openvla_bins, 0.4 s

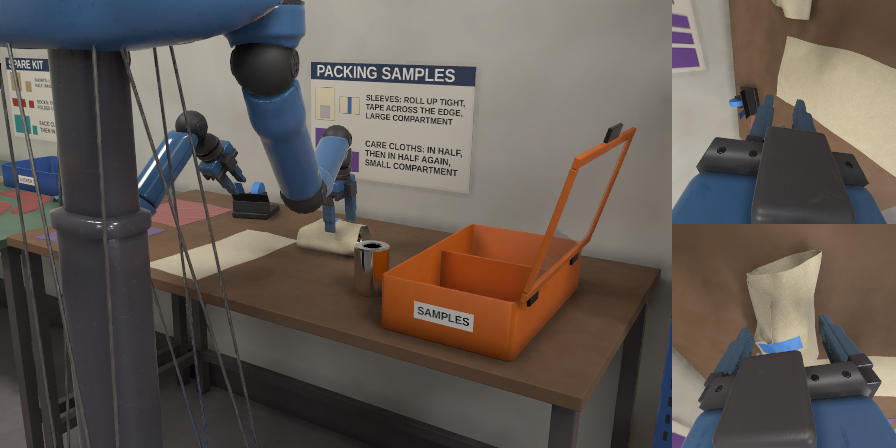R 12 -7 1810, 5 94 34, -53 31 -79, 94. L -259 -104 1762, 36 57 74, -41 81 -42, 30. Base. Camera 560, 0 -96 -27

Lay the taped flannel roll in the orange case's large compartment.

130 162 139 128 128 128 255 128 128 128 128 128 128 81 128 128 128
